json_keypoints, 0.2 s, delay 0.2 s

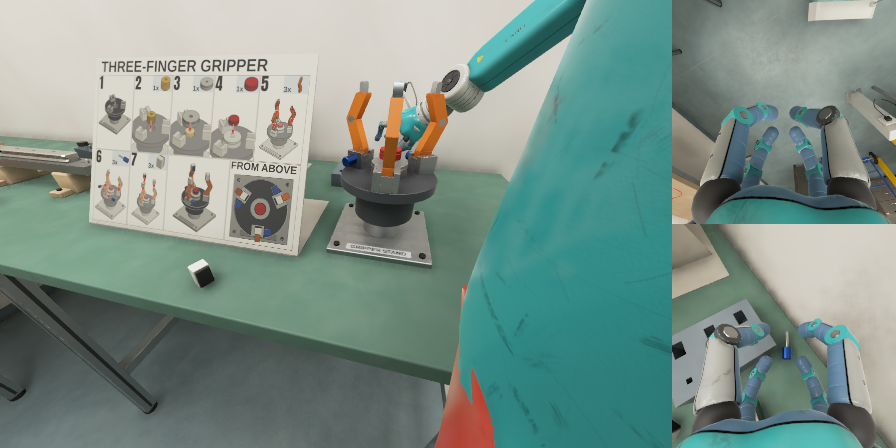R 410 -683 79, 76 -15 -63, -58 -61 -54, 46, tips 0 -30 123, 29 0 123, 0 29 123, -30 0 123. L 448 396 242, -1 4 -100, -73 -68 -2, 23, tips 0 18 123, 18 0 123, 0 -18 123, -18 0 123. Base. Head -53 33. Camera 129 -71 237, 50 -67 -54, -80 -60 0
{"right": {"points": [318.7, -665.1, 155.6, 428.6, -663.3, 97.2, 390.8, -703.6, 61.7], "thumb": [0.0, -29.6, 123.2], "index": [29.3, 0.0, 123.0], "middle": [0.0, 29.4, 123.1], "ring": [-29.5, 0.0, 123.2]}, "left": {"points": [449.1, 390.7, 361.4, 432.6, 381.2, 241.0, 463.7, 410.3, 242.0], "thumb": [0.0, 17.8, 122.9], "index": [17.9, 0.0, 122.9], "middle": [0.0, -18.3, 123.1], "ring": [-18.0, 0.0, 123.3]}, "base": [0.0, 0.0, 0.000], "head": [-0.928, 0.576]}

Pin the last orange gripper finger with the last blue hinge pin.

{"right": {"points": [326.7, -665.1, 146.7, 437.0, -677.1, 90.4, 395.1, -712.9, 54.4], "index": [29.3, 0.0, 123.1], "middle": [0.0, 29.7, 123.2], "ring": [-29.8, 0.0, 123.3]}, "left": {"points": [449.2, 390.8, 361.3, 432.4, 381.0, 241.0, 464.0, 410.6, 241.9], "thumb": [0.0, 18.3, 122.9], "index": [18.5, 0.0, 122.9], "middle": [0.0, -18.4, 123.1], "ring": [-18.1, 0.0, 123.3]}, "base": [0.0, 0.0, -0.001], "head": [-0.927, 0.576]}
